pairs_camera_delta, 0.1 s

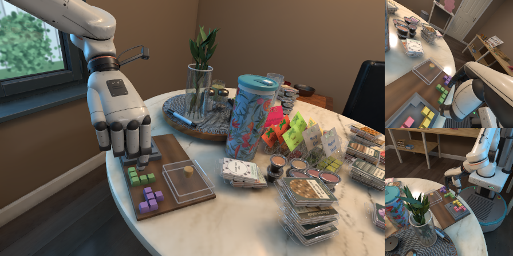R -140 62 526, -7 86 51, 57 46 -69, 37, tips 21 26 176, 21 107 178, 9 62 105, -14 57 94, -30 56 84. Camera 401, 11 -87 -49

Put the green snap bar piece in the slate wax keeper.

position x=+2 y=+7 z=-9 rotation rx=-1.9 ry=+5.4 rz=+4.6 thumb thumb_x=+0 thumb_y=+0 thumb_z=+0 middle middle_x=+0 middle_y=+0 middle_z=+0 ring ring_x=+0 ring_y=+0 ring_z=+0 little little_x=+0 little_y=+0 little_z=-1
